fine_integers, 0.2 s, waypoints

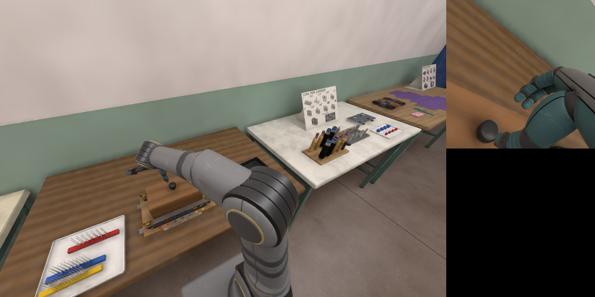R 487 124 192, 0 0 -100, 94 -34 0, 44, tips 13 11 104, 18 68 105, 3 68 105. Base. Head -26 38. Camera 16 121 652, 70 -35 -62, -45 -90 0
48714,12448,19200,-25658,-18102,77,4431,1299,1108,10426,1775,6784,10539,345,6815,10500,0,0,0,-4616,6705

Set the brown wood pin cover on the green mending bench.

48436,12360,17327,-25728,-18151,12,3906,1299,1808,10376,1775,6384,10489,347,6619,10497,2,9,0,-4616,6705
